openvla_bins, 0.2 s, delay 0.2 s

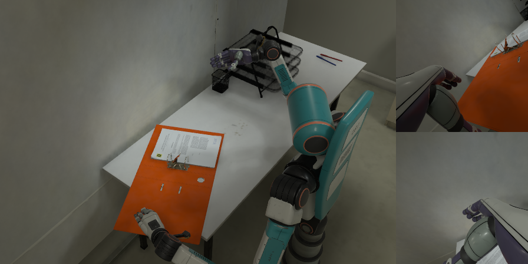R 98 -285 1786, -74 57 -35, -62 -39 68, 93, tips 15 -10 122, 21 103 119, 4 105 123, -13 105 119, -28 101 98. L -177 353 1625, -22 33 92, 45 87 -21, 93, tips 15 10 122, 21 -103 119, 4 -105 123, -13 -106 119, -28 -102 98. Camera 1434, 1 -74 -67

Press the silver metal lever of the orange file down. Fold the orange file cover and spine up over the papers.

115 139 126 146 115 113 218 128 134 128 128 123 129 128 122 128 128 122 128 128 125 130 128 129 128 128 128 128 218 128 122 128 128 133 129 128 133 128 128 134 128 128 131 130
